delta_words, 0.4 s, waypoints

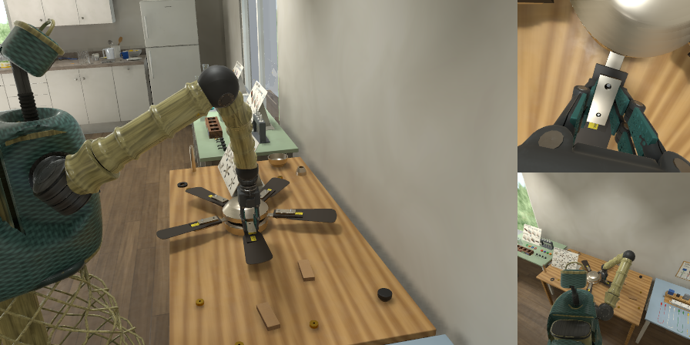R -67 847 1514, 0 100 0, 98 0 18, 31. Base. Camera 1708, -2 39 92, 100 4 0

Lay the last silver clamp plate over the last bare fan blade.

R down 10 close 10 B500500500
